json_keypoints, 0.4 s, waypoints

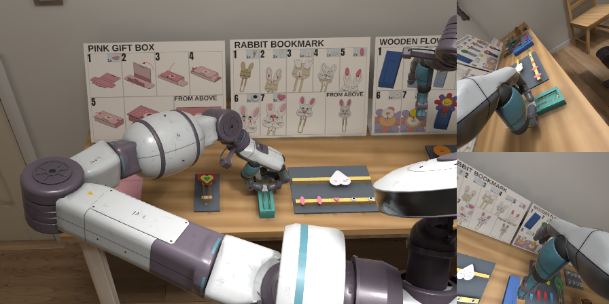R 704 -50 293, 0 0 -100, 100 0 0, 119, tips 21 -14 152, 30 130 154, 6 130 155. L 576 304 29, 0 0 -100, -28 96 0, 1, tips 24 -42 134, 27 -72 136, 9 -55 84. Base. Camera -373 231 1049, 72 13 -68, 17 -99 -1
{"right": {"points": [704.5, -50.5, 412.6, 635.0, -50.5, 292.6, 774.0, -50.5, 292.6], "thumb": [21.3, -13.6, 151.9], "index": [29.9, 129.6, 153.6], "middle": [5.7, 130.2, 154.5]}, "left": {"points": [576.5, 303.9, 149.0, 572.9, 313.8, 29.0, 578.9, 293.7, 29.0], "thumb": [24.1, -42.0, 133.5], "index": [26.8, -72.0, 136.0], "middle": [8.9, -54.7, 84.3]}, "base": [0.0, 0.0, 0.000]}

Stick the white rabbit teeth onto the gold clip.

{"right": {"points": [704.7, -50.7, 412.5, 635.1, -50.7, 292.5, 774.1, -50.7, 292.4]}, "left": {"points": [576.5, 303.8, 145.0, 572.6, 314.5, 25.0, 579.1, 293.1, 25.0], "thumb": [24.1, -40.9, 133.5], "index": [26.8, -73.0, 136.0], "middle": [8.9, -54.8, 83.7]}, "base": [-0.3, -0.1, 0.000]}
